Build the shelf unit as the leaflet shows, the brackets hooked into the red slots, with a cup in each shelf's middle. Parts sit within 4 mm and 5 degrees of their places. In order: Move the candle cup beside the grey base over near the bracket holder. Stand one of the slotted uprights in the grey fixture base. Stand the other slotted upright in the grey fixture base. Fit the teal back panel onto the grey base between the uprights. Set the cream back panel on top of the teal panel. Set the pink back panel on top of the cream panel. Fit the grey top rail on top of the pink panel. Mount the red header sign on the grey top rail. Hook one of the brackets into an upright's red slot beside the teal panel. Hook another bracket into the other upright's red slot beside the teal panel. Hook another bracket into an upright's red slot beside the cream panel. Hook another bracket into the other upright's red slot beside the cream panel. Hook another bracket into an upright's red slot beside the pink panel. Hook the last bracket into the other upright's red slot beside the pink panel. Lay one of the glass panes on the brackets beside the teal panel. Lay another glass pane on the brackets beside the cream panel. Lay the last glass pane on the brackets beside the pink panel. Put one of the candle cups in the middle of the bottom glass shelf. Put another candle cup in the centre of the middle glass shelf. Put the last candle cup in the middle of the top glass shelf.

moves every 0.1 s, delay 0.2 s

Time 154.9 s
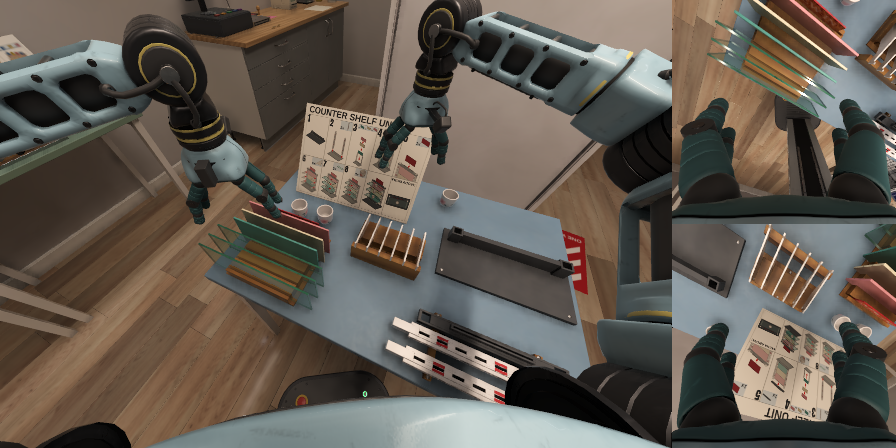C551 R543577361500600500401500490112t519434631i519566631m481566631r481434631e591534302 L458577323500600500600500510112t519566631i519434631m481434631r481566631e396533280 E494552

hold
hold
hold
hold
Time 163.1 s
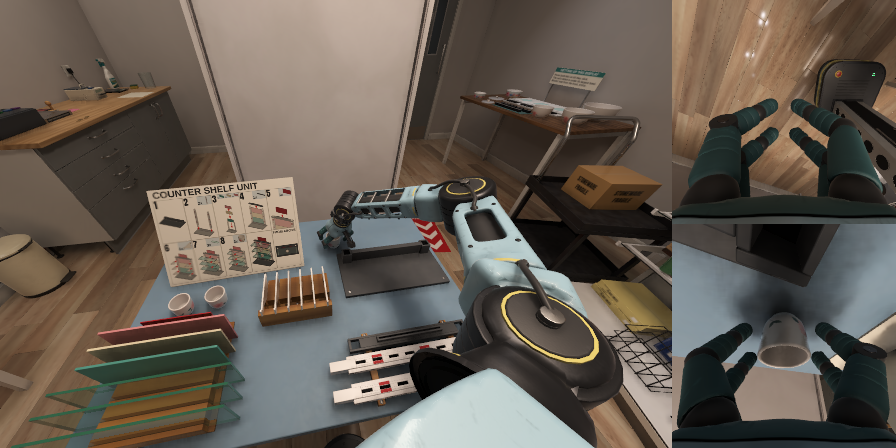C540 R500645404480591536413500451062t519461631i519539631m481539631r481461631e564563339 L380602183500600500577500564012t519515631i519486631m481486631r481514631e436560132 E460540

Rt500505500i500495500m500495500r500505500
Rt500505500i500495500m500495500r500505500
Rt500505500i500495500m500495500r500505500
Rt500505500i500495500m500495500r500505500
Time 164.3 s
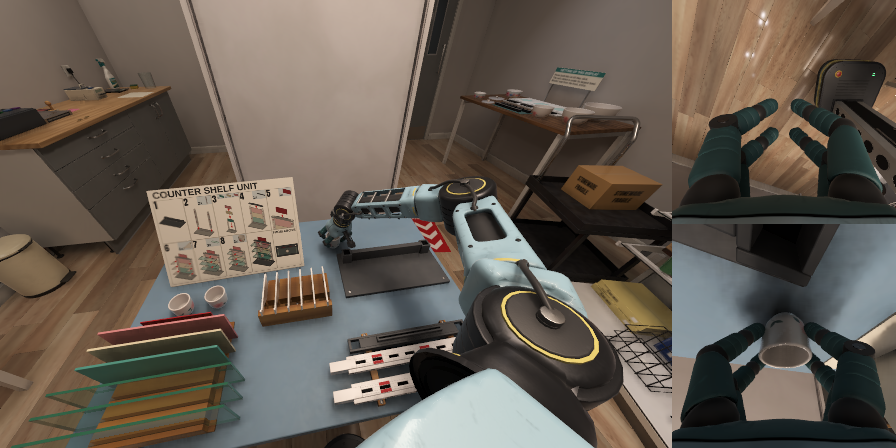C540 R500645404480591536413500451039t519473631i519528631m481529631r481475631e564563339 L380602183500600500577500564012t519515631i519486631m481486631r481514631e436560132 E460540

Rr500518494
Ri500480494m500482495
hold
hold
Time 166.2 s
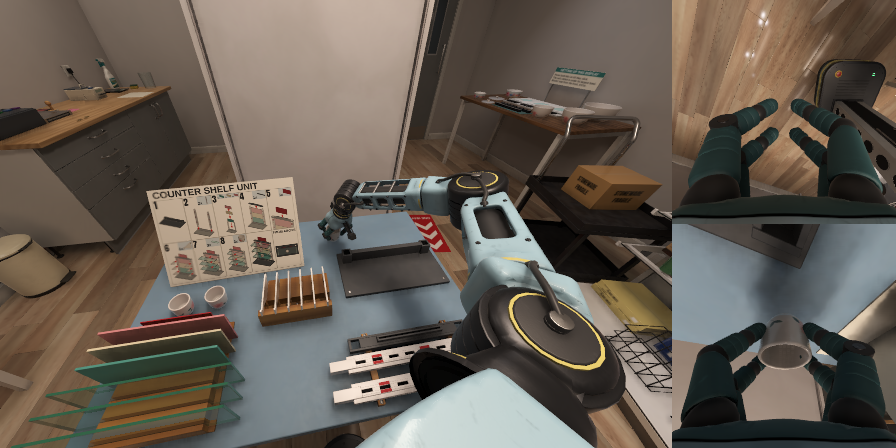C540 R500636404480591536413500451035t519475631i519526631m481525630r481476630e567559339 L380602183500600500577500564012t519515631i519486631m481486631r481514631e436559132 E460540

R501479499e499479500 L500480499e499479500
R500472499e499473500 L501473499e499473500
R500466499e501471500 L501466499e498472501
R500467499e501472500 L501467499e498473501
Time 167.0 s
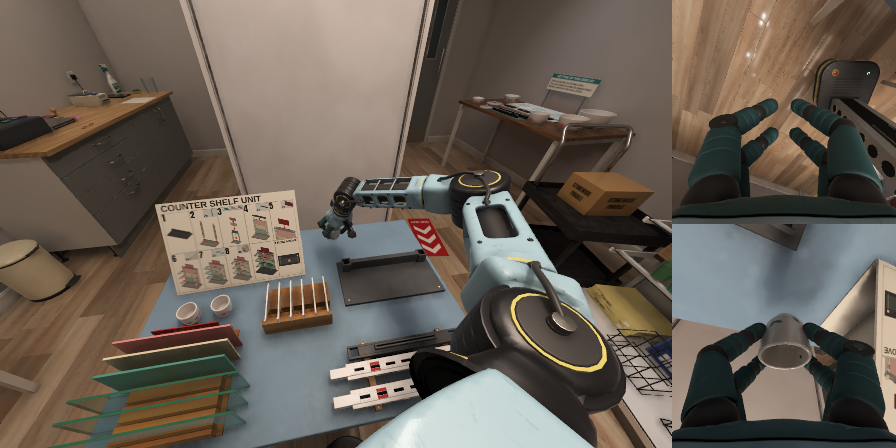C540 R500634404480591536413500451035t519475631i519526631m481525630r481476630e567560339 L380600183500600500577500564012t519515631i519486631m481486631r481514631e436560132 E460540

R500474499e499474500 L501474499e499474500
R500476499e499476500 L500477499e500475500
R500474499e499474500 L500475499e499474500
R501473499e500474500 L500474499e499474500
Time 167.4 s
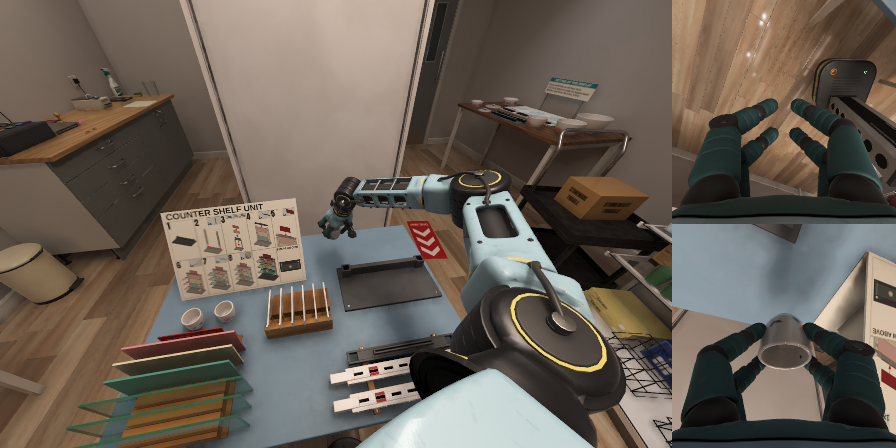C540 R500634404480591536413500451035t519475631i519526631m481525630r481476630e567560338 L380600183500600500577500564012t519515631i519486631m481486631r481514631e436560132 E460540

R501475499e500476500 L501475500e500476500
R501474499e500475500 L501475499e500475500
R501474499e499474500 L501474499e499473500
R501474500e499474500 L501475499e500474500
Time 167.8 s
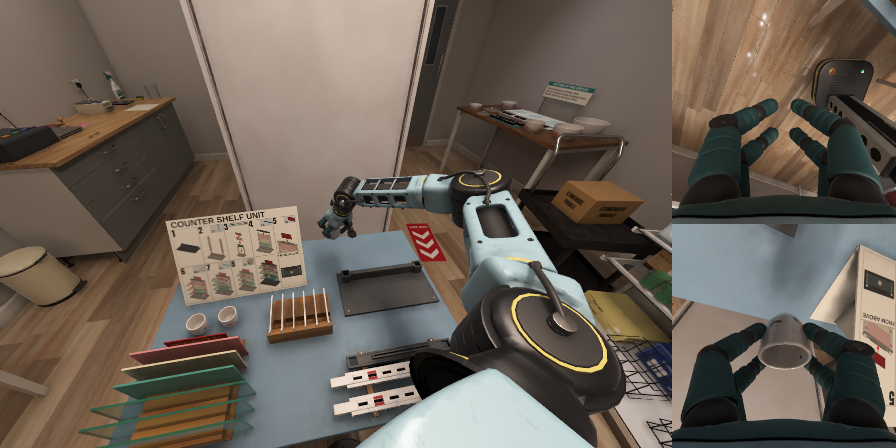C540 R500634404480591536413500451035t519475631i519526631m481525630r481476630e567559338 L380600183500600500577500564012t519515631i519486631m481486631r481514631e436560132 E460540

R501479500e498475501 L501479499e501475500
R500485499e498482501 L501486499e500481501
hold
hold
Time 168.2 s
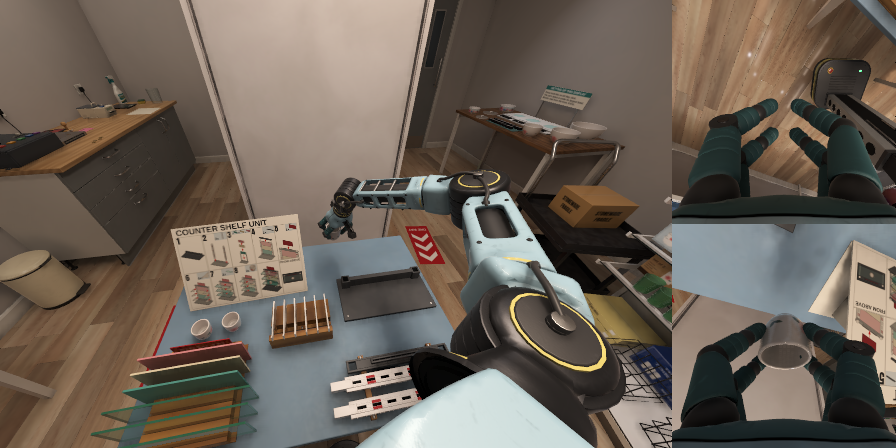C540 R500635404480591536413500451035t519475631i519526631m481525630r481476630e567560339 L380601183500600500577500564012t519515631i519486631m481486631r481514631e436560132 E460540

hold
hold
B496500499
B485499498
B469498495
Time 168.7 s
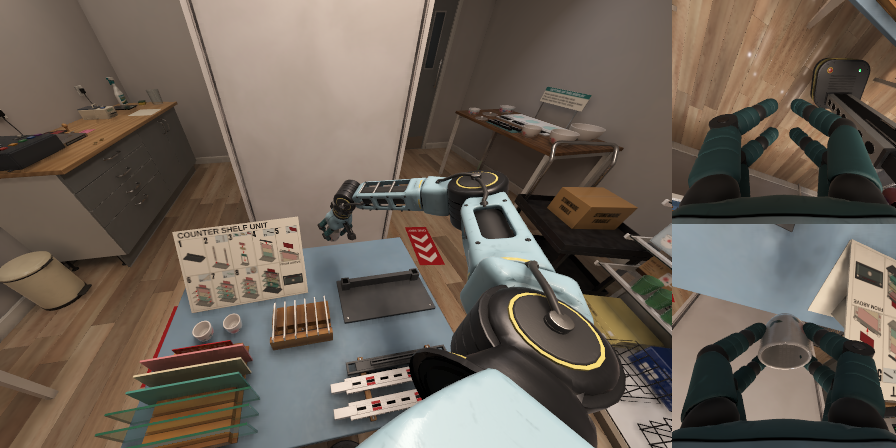C540 R500636404480591536413500451035t519475631i519526631m481525630r481476630e567559339 L380602183500600500577500564012t519515631i519486631m481486631r481514631e436560132 E460540

R505496496500500501500 B455497493
B446497492
B444497492
R500500500 B448498492
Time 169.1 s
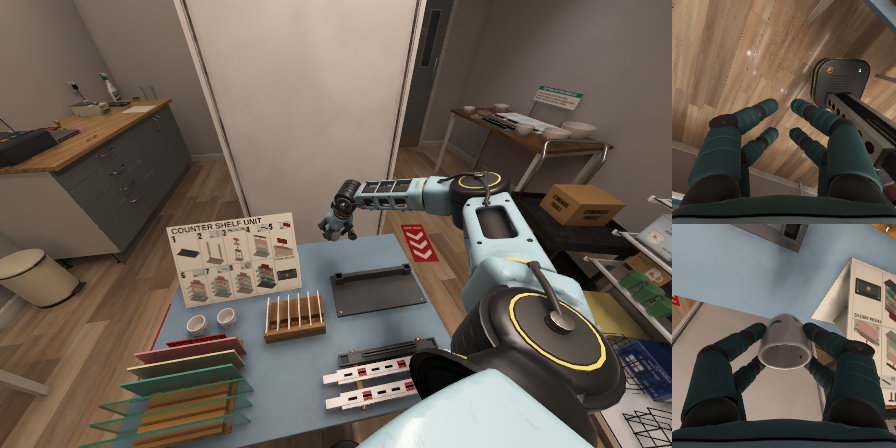C540 R501636403481591536413501451035t519475631i519526631m481525630r481476630e570559336 L381602182501600500577500564012t519515631i519486631m481486631r481514631e439560130 E460540

B458498493
B472498495
L496501504 B488499498
hold
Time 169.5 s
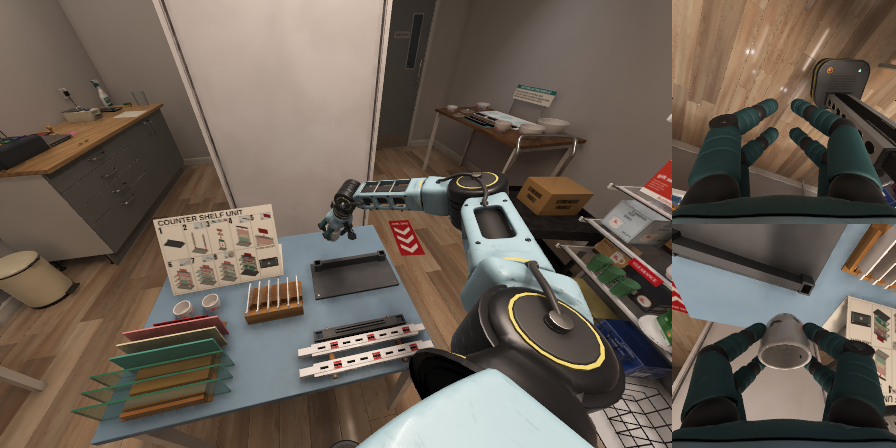C539 R499635405479591536413500451035t519475631i519526631m481525630r481476630e565560340 L380602183500600500577500564012t519515631i519486631m481486631r481514631e434560134 E460540

hold
hold
hold
hold
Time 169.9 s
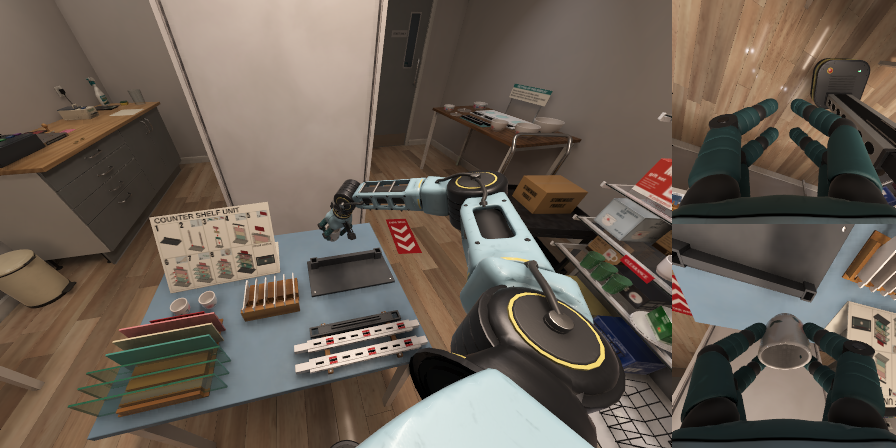C540 R500636404480591535413500451035t519475631i519526631m481525630r481476630e567559338 L380602183500600500577500564012t519515631i519486631m481486631r481514631e436560132 E460540

hold
hold
hold
hold
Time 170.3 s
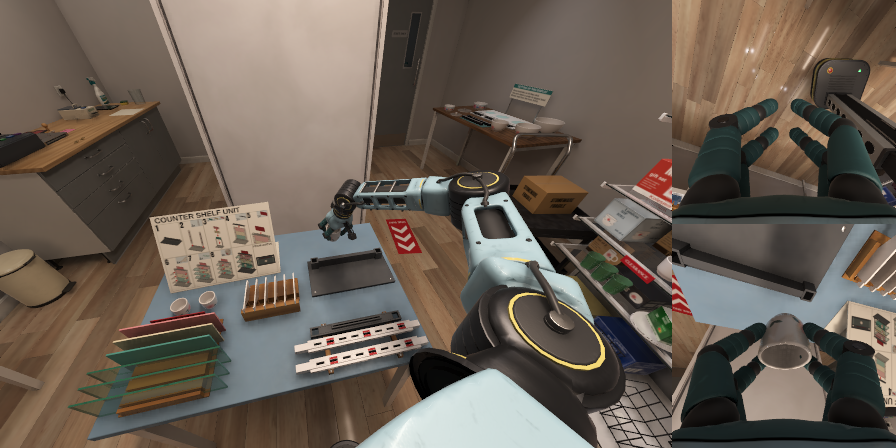C540 R500636404480591536413500451035t519475631i519526631m481525630r481476630e566559339 L380602183500600500577500564012t519515631i519486631m481486631r481514631e436560132 E460540

hold
hold
hold
R497495490500497500500
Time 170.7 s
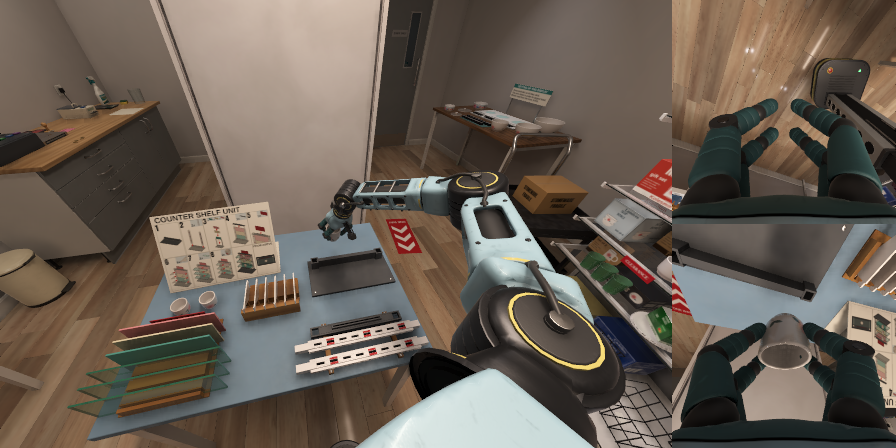C540 R500636404480591535413500451035t519475631i519526631m481525630r481476630e567559338 L380602183500600500577500564012t519515631i519486631m481486631r481514631e436560132 E460540

R491492480501494500500
R483496465501489500500
R477505453500485500500
R472514445500483500500
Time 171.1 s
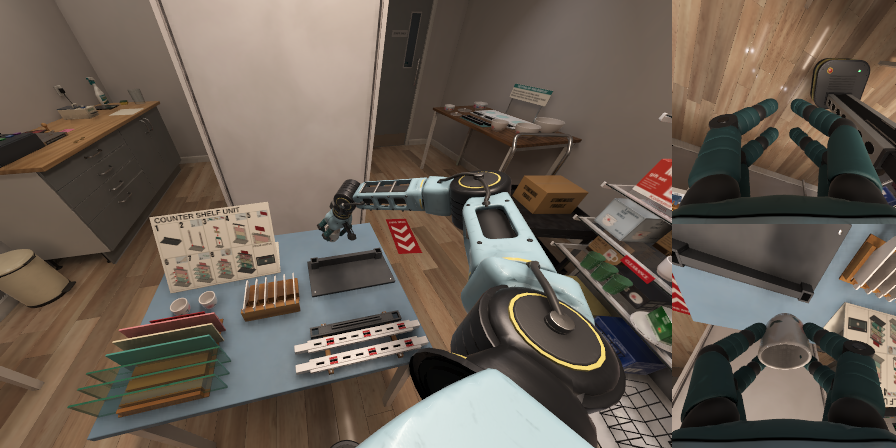C540 R499635402479591535414500449035t519475631i519526631m481525630r481476630e568559338 L380602183500600500577500564012t519515631i519486631m481486631r481514631e436560132 E460540

R470519443500483500500
R469523443500484500500
R469524444499484500500e485506505
R468526444499485500500e481506506
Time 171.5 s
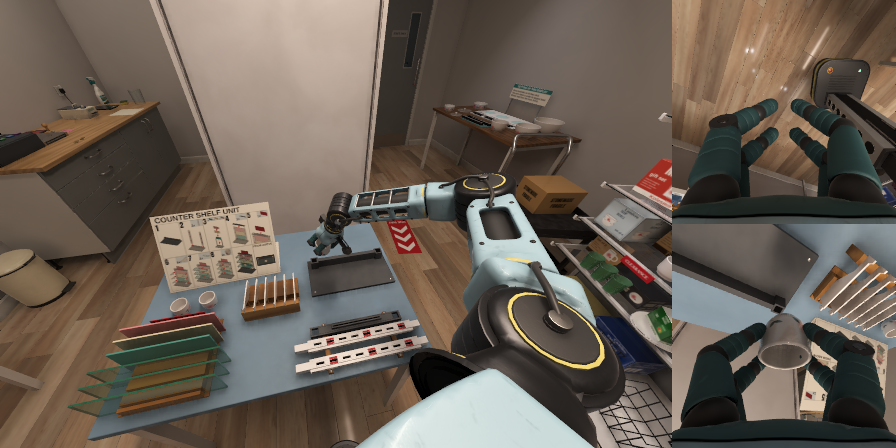C540 R490638386473591532424501435035t519475631i519526631m481525630r481476630e569560338 L380602183500600500577500564012t519515631i519486631m481486631r481514631e436560132 E460540

R468526445499485500500e478509506
R469528445500486500500e474512506
R468528447500486500500e469513506
R468530448500486500500
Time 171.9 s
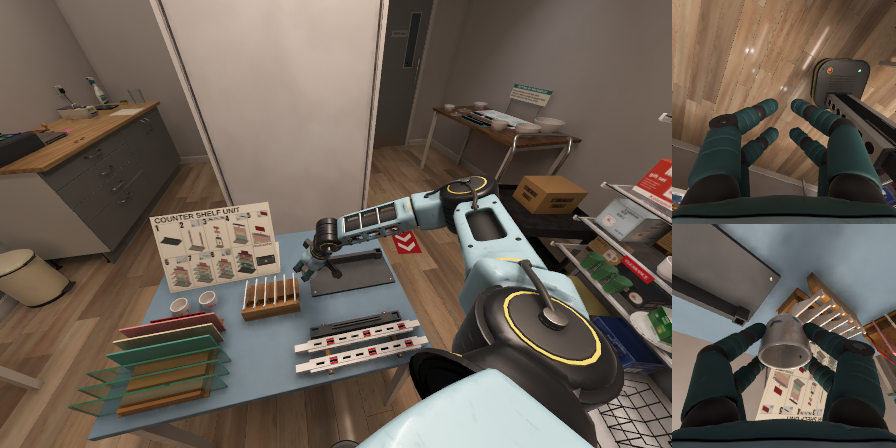C540 R479647368469591526437501423035t519475631i519526631m481525630r481476630e564563339 L380602183500600500577500564012t519515631i519486631m481486631r481514631e436560132 E460540

R467531449499486500500
R466532450499486500500
R466533452499487500500
R465534454500487501500i501480494m501483495r501518494e456524494
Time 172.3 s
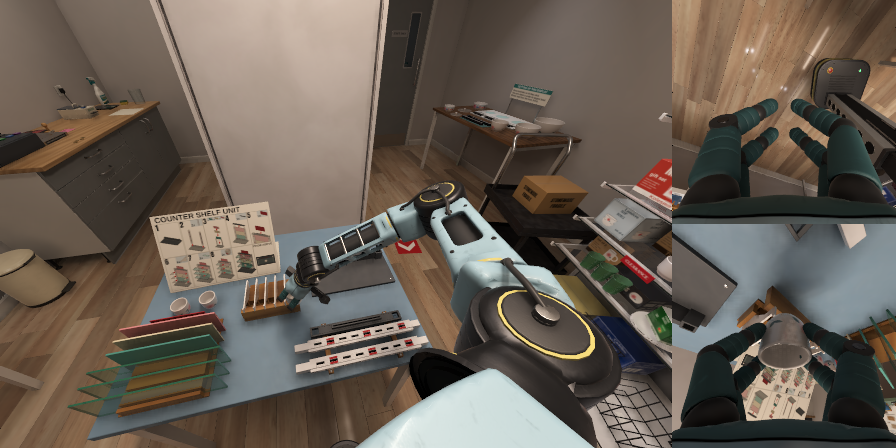C540 R468657351465591521450501413035t519475631i519526631m481525630r481476630e553567341 L380602183500600500577500564012t519515631i519486631m481486631r481514631e436560132 E460540

R465535457500489501500
R468532464500491501500i501479494m501483495r501518494
R474526472500494500500i501479494m501483495r501518494
R484516483i501480494m501483495r501518494
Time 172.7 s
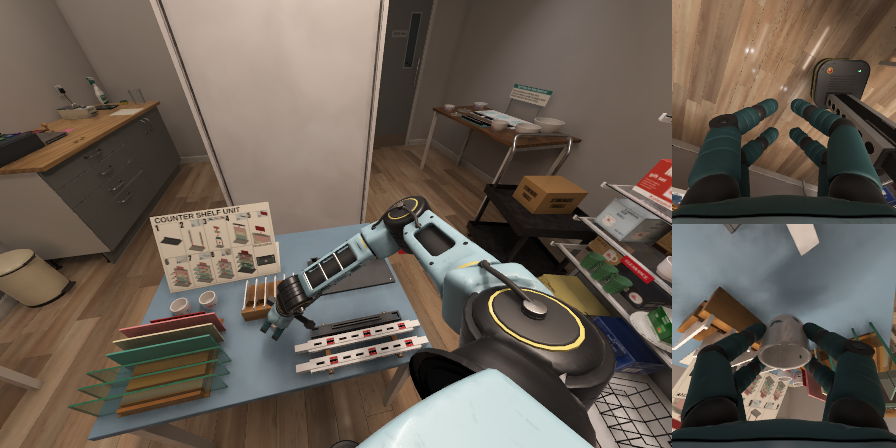C540 R456668335463591516463501407035t519475631i519526631m481525630r481476630e539576340 L380602183500600500577500564012t519515631i519486631m481486631r481514631e436560132 E460540

hold
R499502498i501480494m501483495r501518494
Ri501480494m501483495r501518494
Ri501480494m501483495r501518494
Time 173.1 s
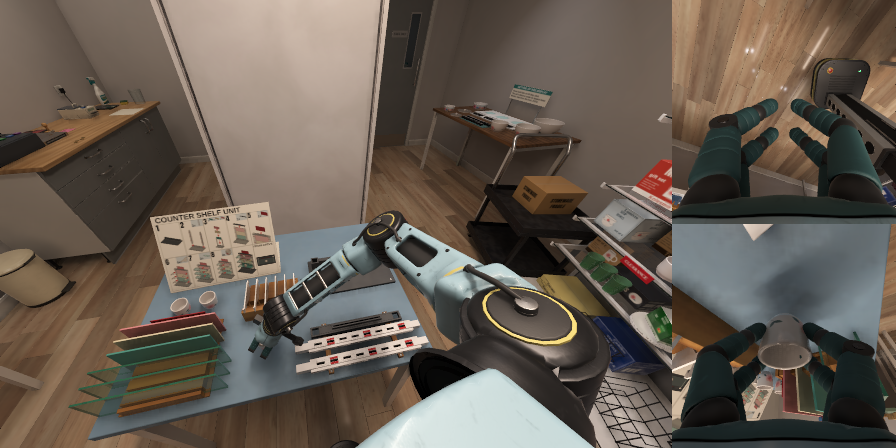C540 R449676328462592514468501405035t519475631i519526631m481525630r481476630e531582337 L380602183500600500577500564012t519515631i519486631m481486631r481514631e437560132 E460540

Ri501480494m501483495r501518494
R501502501i501480494m501483495r501518494
R500508503499500499500i501480494m501483495r501518494
R498516507499500498500i501480494m501483495r501518494
